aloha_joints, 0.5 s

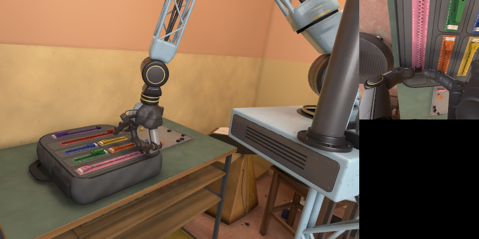R joints -46 35 3 128 -30 11 57, 427 388 820, 13 5 -99, 93 34 14, 17, tips 0 -21 158, 30 123 158, 0 19 161, -30 123 158. Torso joints 501. Base. Camera -307 629 1184, 85 -44 -30, -43 -90 9
[-0.807, 0.619, 0.046, 2.232, -0.519, 0.185, 0.999, 0.11, 0.000, -0.021, 0.158, 0.030, 0.123, 0.158, 0.000, 0.019, 0.161, -0.030, 0.123, 0.158, 0.501, 0.000, 0.000, 0.000]

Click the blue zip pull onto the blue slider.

[-0.761, 0.575, 0.061, 2.206, -0.434, 0.270, 1.044, 0.11, 0.000, -0.022, 0.158, 0.030, 0.124, 0.157, 0.000, 0.019, 0.160, -0.030, 0.125, 0.157, 0.501, 0.000, 0.000, 0.000]
